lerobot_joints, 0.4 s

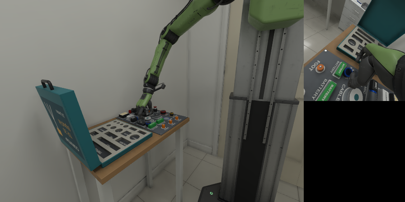R joints -56 60 80 9 68, 165 -518 857, -6 6 -100, 99 -11 -6, 25, tips 16 19 107, 17 74 108, 7 44 74, -10 40 66. Torso joints 882. Base. Camera 751 -89 1159, -80 -53 -27, -54 84 -6
{"j1.pos": -55.9, "j2.pos": 60.3, "j3.pos": 79.9, "j4.pos": 8.9, "j5.pos": 67.6, "grip.pos": 26, "thumb_x.pos": 16.1, "thumb_y.pos": 19.4, "thumb_z.pos": 106.7, "index_x.pos": 16.5, "index_y.pos": 74.3, "index_z.pos": 108.0, "middle_x.pos": 6.5, "middle_y.pos": 43.8, "middle_z.pos": 74.1, "ring_x.pos": -9.9, "ring_y.pos": 39.8, "ring_z.pos": 65.7, "t1.pos": 881.7, "forward.pos": 0.0, "left.pos": 0.0, "turn_left.pos": 0.0}

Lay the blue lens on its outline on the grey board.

{"j1.pos": -55.8, "j2.pos": 60.2, "j3.pos": 79.8, "j4.pos": 8.9, "j5.pos": 67.4, "grip.pos": 26, "thumb_x.pos": 16.5, "thumb_y.pos": 18.9, "thumb_z.pos": 107.0, "index_x.pos": 16.5, "index_y.pos": 74.4, "index_z.pos": 107.9, "middle_x.pos": 6.5, "middle_y.pos": 43.8, "middle_z.pos": 74.2, "ring_x.pos": -9.9, "ring_y.pos": 39.8, "ring_z.pos": 65.8, "t1.pos": 881.7, "forward.pos": -0.1, "left.pos": 0.0, "turn_left.pos": 0.0}
